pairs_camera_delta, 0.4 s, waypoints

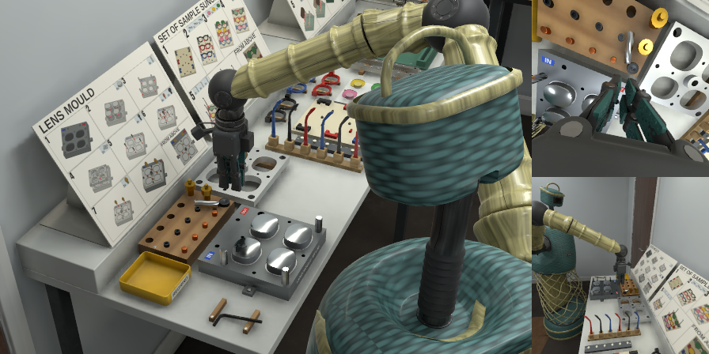R -77 7 1675, 0 81 59, 33 -55 76, 10. Base. Camera 1115, -1 -81 -59

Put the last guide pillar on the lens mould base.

position x=-23 y=+10 z=+30 rotation rx=+0.2 ry=-10.1 rz=-8.0 grip=+31 | base forward=+0 left=+0 turn_left=+0.0
